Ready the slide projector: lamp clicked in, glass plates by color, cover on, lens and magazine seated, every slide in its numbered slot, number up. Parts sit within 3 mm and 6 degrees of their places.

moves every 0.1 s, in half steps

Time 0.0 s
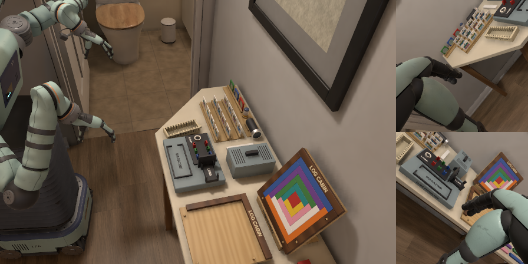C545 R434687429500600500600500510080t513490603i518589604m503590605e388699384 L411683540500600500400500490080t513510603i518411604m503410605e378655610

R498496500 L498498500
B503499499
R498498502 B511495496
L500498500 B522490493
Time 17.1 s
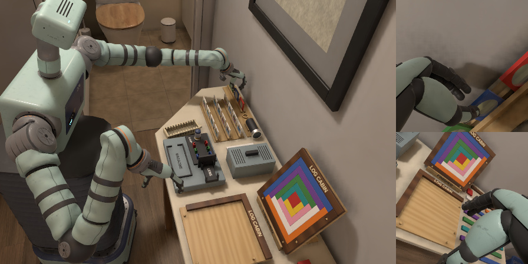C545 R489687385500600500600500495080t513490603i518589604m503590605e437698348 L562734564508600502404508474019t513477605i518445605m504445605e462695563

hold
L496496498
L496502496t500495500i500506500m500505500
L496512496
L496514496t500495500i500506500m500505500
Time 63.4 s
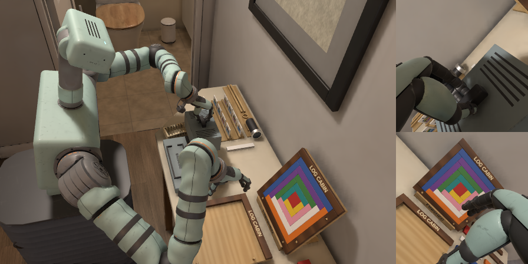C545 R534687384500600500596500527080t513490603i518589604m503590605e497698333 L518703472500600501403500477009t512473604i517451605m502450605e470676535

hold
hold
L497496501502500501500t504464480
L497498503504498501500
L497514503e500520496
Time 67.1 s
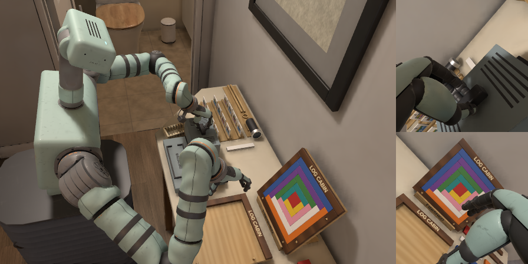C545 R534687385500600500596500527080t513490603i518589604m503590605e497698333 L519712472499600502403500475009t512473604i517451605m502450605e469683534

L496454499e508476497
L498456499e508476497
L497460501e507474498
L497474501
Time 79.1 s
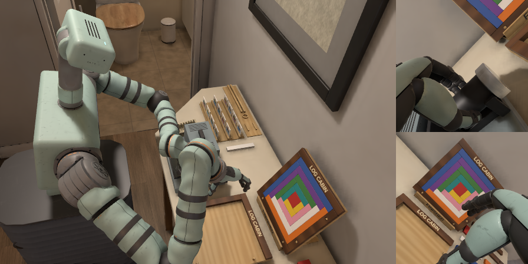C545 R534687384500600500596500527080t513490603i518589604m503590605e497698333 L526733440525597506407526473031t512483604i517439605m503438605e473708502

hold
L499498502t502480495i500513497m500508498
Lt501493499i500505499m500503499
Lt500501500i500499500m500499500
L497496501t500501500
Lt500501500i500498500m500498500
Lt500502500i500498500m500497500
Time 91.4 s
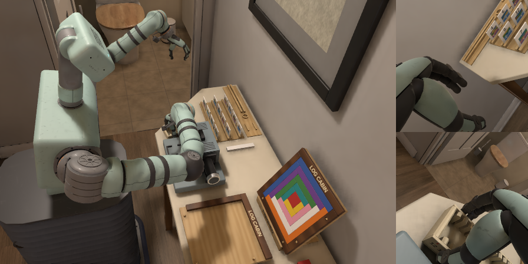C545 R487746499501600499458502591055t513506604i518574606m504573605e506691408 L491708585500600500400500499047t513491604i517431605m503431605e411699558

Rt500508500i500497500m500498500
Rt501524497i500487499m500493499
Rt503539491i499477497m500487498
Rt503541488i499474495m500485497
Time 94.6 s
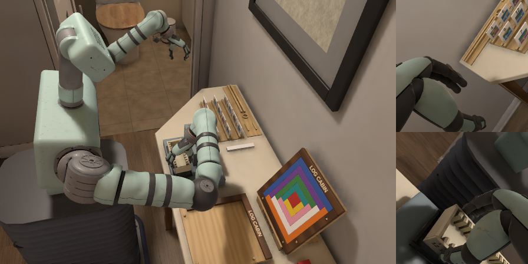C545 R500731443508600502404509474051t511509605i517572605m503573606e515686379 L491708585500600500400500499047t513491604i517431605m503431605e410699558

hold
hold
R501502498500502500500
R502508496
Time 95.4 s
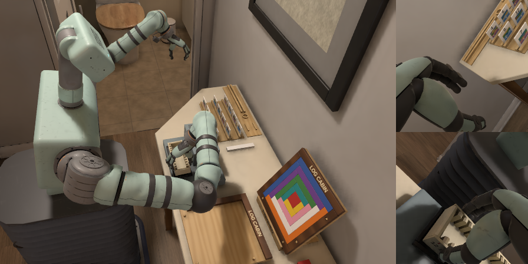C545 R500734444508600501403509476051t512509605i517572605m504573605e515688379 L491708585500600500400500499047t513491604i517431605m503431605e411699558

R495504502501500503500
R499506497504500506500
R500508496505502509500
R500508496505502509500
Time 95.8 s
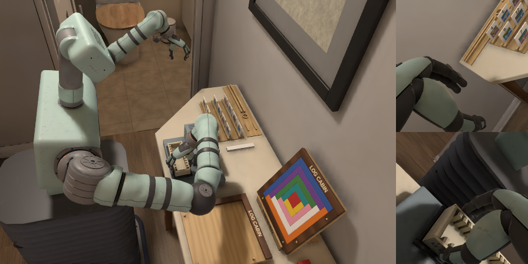C545 R500736444504600504403504476051t512508605i518572605m504573605e514691379 L491709585500600500400500499047t513491604i517431605m503431605e411699558

R500508496506500507500
R500506496506500507500
R500502496
hold
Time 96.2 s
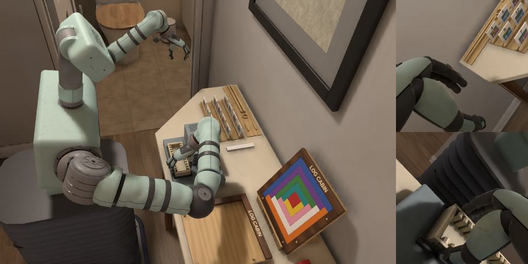C545 R500737443500600506403501476051t512508605i518572605m504573605e514693378 L491708585500600500400500499047t513491604i517431605m503431605e410699558

hold
Rt502522497i500486499m500492499 L521494474500498500500t500494500i500506500m500505500
Rt501500500i500499500m500499500 L544490450500494500500t500488500i500511500m500511500
R499498497t500499500i500501500m500501500 L558492433500492500500t500494500i500506500m500506500
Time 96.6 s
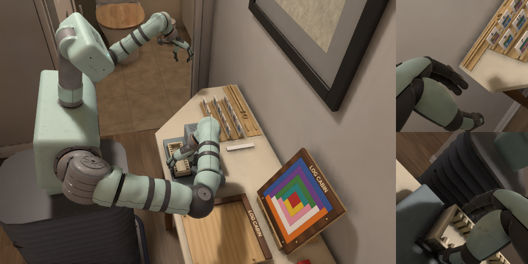C545 R500737443500600506403501476054t512506605i518573605m504573605e513693378 L497708578499600500400499496034t513485605i517438605m503437605e413699558

Rt500499500i500502500m500502500 L567494423501492498500t500492499i500504500m500502500e553508490
Rt500499500i500502500m500502500 L571496421501492498500t500499500i500501500m500502500e561510487
Rt500499500i500503500m500503500 L571496421500492500500t500497500i500504500m500505500e564504486
Rt501491499i500508500m500508500 L572496419498494499500t500497500e568502482
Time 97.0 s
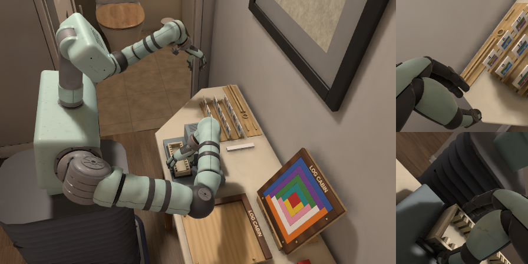C545 R500737443500600506403501476059t512504605i518576605m504576605e514693378 L513708561499600500400499490027t513481604i517441605m503441605e425700556

R499492497500502500500i500509500m500508500 L572496419499494497500t501493499i500505499m500502499e571504476
R498472495500510500500t501494500i500506500m500505500 L569500420501492498500t501482495i500511497m500505498e572506470
R499452493500522500500t500499501i500500499m500500499 L568506422501490498500t500499500i500501500m500501500e573508464
R502436490499530502500t500501501i500497500m500497500 L566522425499490497500t500493498i500505499m500504499
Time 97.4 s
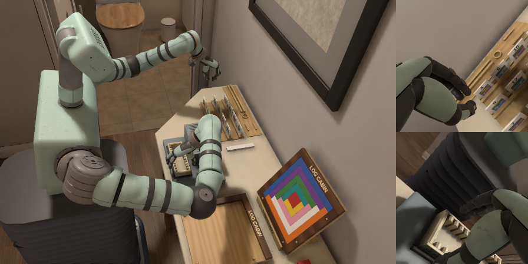C545 R501730443501600506401501487072t513497605i518582605m504582605e514690375 L529710544500600500401500484012t513471603i517448604m503445604e440700550

R507430481499534502500t500502500i500497500 L559544431499488497500t499508503i500494502m500498502
R512430470499536502500 L546568444501490498500m500498501
R514434460499536502500 L534584461500492500500
R517448455499536502500 L517584477500492500500
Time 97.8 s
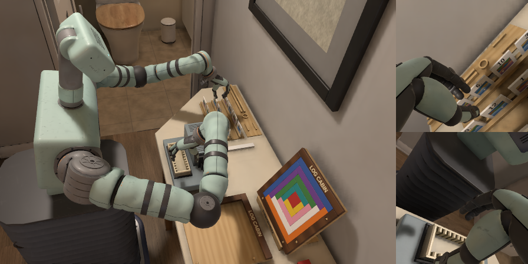C545 R504716436501600505401501515068t513499604i518580605m504580605e516681364 L539726533500600500403500477021t512477605i517443605m503443605e448707541

R518464458499536502500 L505572489501494498500t500502500
R516476461499536502500 L499544497
R515482463499536502500
R518484458499536502500
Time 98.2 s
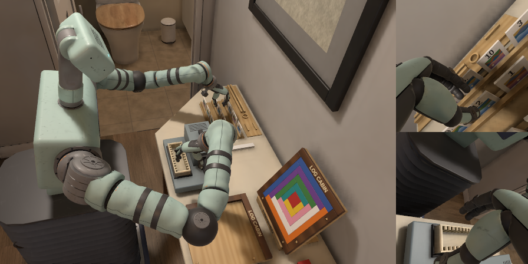C545 R507711428501600504408500538068t513499604i518580605m504579605e513678351 L540734533500600500403500475022t512478605i517443605m503443605e447711539

R519488449497534501500
R523492442497534501500
R528494436499536502500
R531494430499536502500
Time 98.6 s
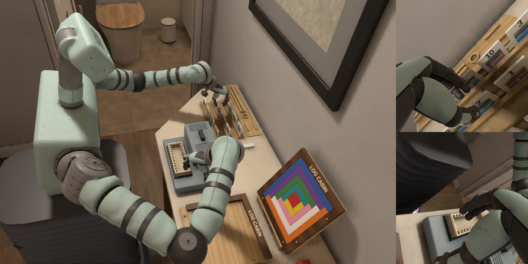C545 R514710414501600503424499565068t513499604i518580605m504579605e506675335 L540734533500600500403500475023t512479605i517443605m503443605e447711539

R529494430499536502500
R531496430497536501500
R531496430497536501500
R531494430498536499500 L498498499
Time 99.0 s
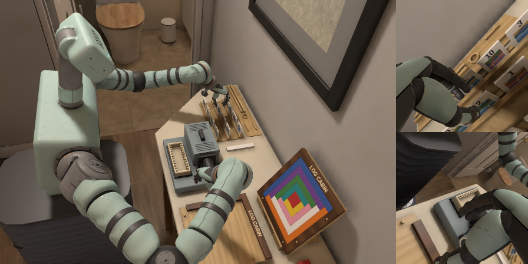C545 R521709398501600502445499583068t513499604i518580605m504579605e496670322 L540734533500600500403500475023t512479605i517443605m503443605e447711539

R531494430500534500500
R529496430499534502500
R529496430497536501500
R531494430497536501500
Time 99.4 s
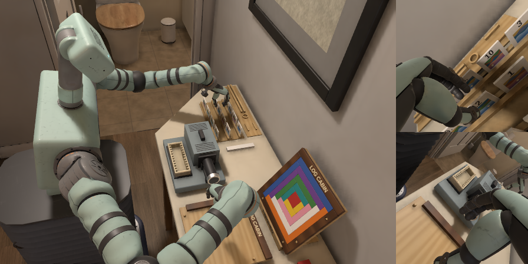C545 R528709383500600501469499595068t513499604i518580605m504579605e485663313 L540734532500600500403500475023t512479605i517443605m503443605e447711539

R530494432497536501500
R526494439498532499500
R521496450500526500500
R511498472500514500500
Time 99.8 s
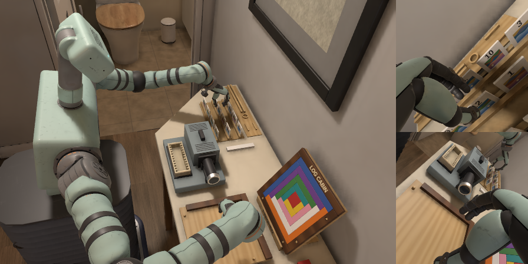C545 R534708370500600501490499600068t513499604i518580605m504579605e478657309 L540734532500600500403500475023t512479605i517443605m503443605e447711539

hold
hold
hold
hold
hold
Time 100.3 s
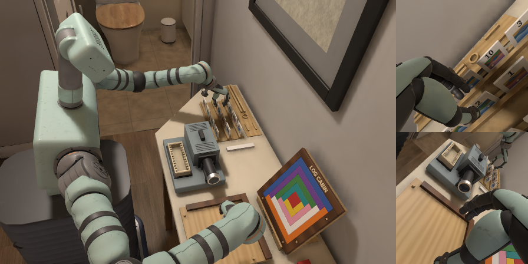C545 R534708370500600500491500600068t513499604i518580605m504579605e477657309 L540734532500600500403500475023t512479605i517443605m503443605e447711539

R496498503 L496496503
R496498505
hold
L497498501
hold
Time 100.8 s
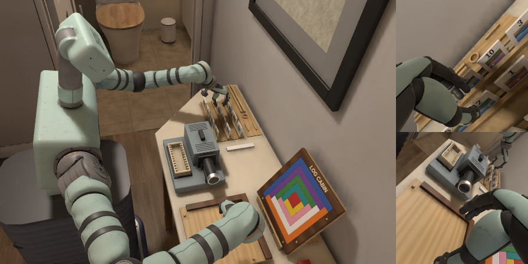C545 R534708371500600500491500600068t513499604i518580605m504579605e478657309 L540734533500600500403500475023t512479605i517443605m503443605e447711539

Lt500497500i500503500m500503500
L497506501t500494500i500505500m500505500
L497514501i500506500m500505500
L498514499t500494500i500506500m500505500
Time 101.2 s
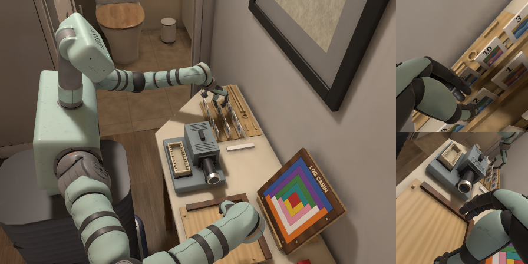C545 R534708371500600500491500600068t513499604i518580605m504579605e478657309 L539736533500600501403500475013t512474605i517448606m503447605e446712539

L498508499t500495500i500506500m500505500
Lt500495500i500506500m500505500
Lt500494500i500506500m500506500
L497498501t500494500i500506500m500506500
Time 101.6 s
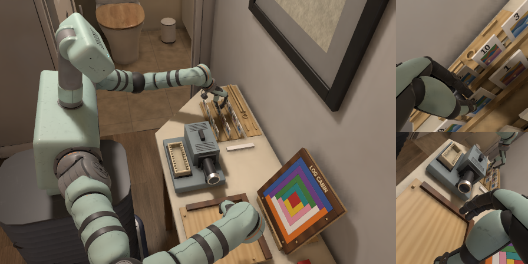C545 R534708371500600500491500600068t513499604i518580605m504579605e478657309 L540737533500600500403500475001t512468605i517454606m503453606e446713539

Lt500494500m500506500
Lt501496498i500504498m500501499
L497496501t501491496i500506497m500501498
L497470501
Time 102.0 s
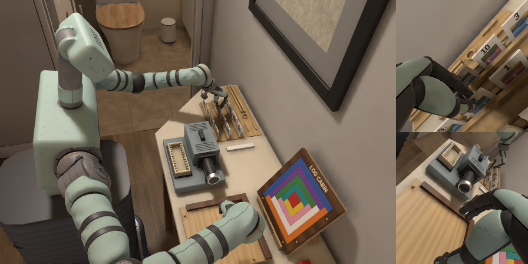C545 R534709371500600500491500600068t513499604i518580605m504579605e478657309 L539736533500600501403500475000t513467605i518456606m503455605e446713539

L498436499t501489497i499507498m501503499
L497412496498510499500t501490497m501504499
L494400490497522501500
L489400477497528501500
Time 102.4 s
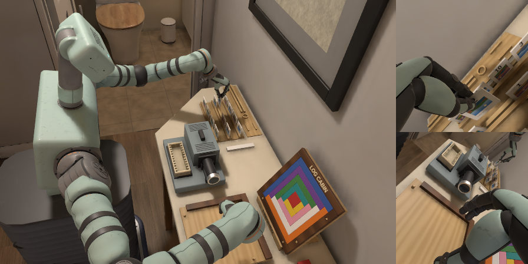C545 R534708371500600500491500600068t513499604i518580605m504579605e478657309 L539720532500600500402500482000t513467605i517455606m504455606e449706542

L482408463497530501500
L477428451496532500500
L475448446496532500500
L474468443496532500500e510498494
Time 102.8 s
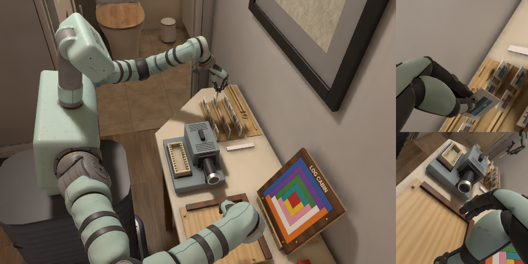C545 R534708371500600500491500600068t513499604i518580605m504579605e478657309 L534704520500600497400500509000t513467605i517456606m504455606e452699544

L475482442496534500500
L471490431496534500500
L464494417496534500500
L461496409496534500500
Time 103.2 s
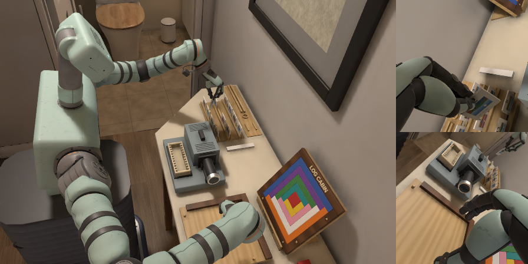C545 R534708371500600500491500600068t513499604i518580605m504579605e478657309 L528702504499600495406501534000t513467605i517456606m504455606e453700542

L459498405496534500500e516514481
L459498403496534500500e519514474
L459498403496532500500e522510473
L459498403497532501500e525508470
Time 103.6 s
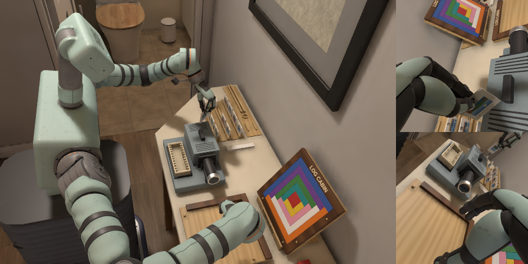C545 R534708371500600500491500600068t513499604i518580605m504579605e478657309 L520702485499600494416502554000t513467605i517456606m504455606e456702538

L459500403496532503500e528510465
L459498403495534502500e530510461
L459498405496534500500e529510458
L460498411496532500500e528510456
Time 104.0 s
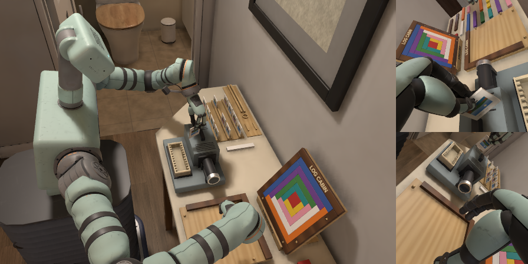C545 R534708371500600500491500600068t513499604i518580605m504579605e478657309 L511702461496600492434503575000t513467605i517456606m504455606e463704530

L465500419496534500500e524512454
L471506435496534500500e518516458
L476514449496534500500e510522460
L477538449496532500500e496538456
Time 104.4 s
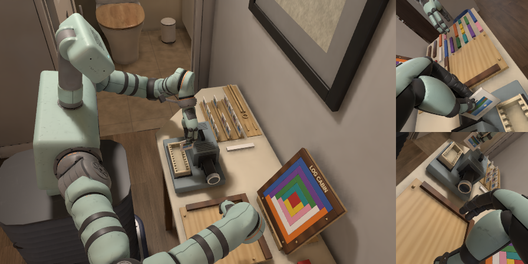C545 R534709371500600500491500600068t513499604i518580605m504579605e478657309 L505705447494599491456505589000t513467605i517456606m504455606e467707521

L477562449496528500500e483554452
L482570463496526498500e475558459
L489568481498524499500e472550469
L495542496498514499500
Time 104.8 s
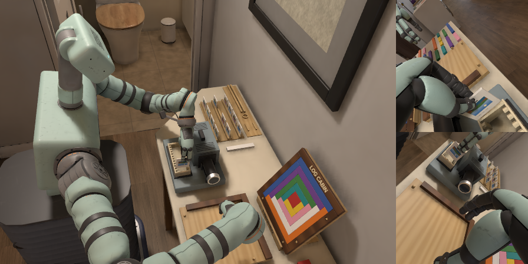C545 R534709371500600500491500600068t513499604i518580605m504579605e478657309 L502720440492599491473507596000t513467605i517456606m504455606e462718512

L497512501
L497498501500500500500
hold
hold
